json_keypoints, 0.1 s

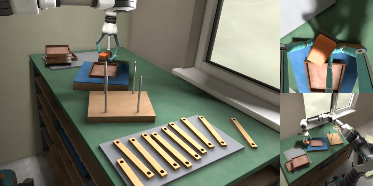R 461 -561 860, -5 6 -100, -59 -81 -2, 36, tips 0 -41 199, 5 15 194, -5 15 194. Base. Camera -809 -497 1290, 88 -18 -44, -16 -98 8
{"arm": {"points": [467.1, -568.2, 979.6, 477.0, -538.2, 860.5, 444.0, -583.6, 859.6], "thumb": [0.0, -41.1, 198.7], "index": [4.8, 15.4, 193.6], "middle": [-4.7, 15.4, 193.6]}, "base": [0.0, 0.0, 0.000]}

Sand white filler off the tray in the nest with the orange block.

{"arm": {"points": [468.0, -566.6, 979.5, 474.0, -542.2, 860.4, 450.0, -575.7, 859.4], "thumb": [1.0, -5.3, 189.7], "index": [-5.1, -5.5, 186.4], "middle": [-2.3, -7.7, 189.1]}, "base": [0.0, -0.2, 0.001]}
